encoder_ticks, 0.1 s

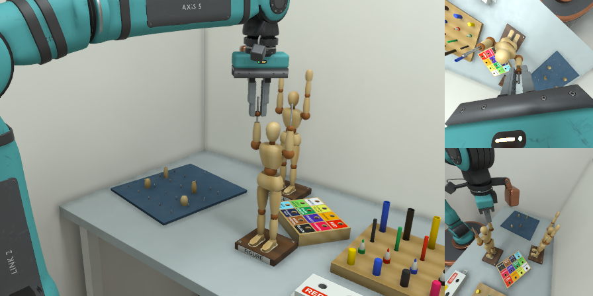R joints 10 -10 97 0 92 -56, 546 -81 326, 0 0 -100, -72 69 0, 13. Camera -200 -627 577, 71 61 -34, 66 -75 2
2157,1937,3156,2049,3099,1411,13

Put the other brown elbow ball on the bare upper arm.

2156,1935,3175,2049,3081,1411,0
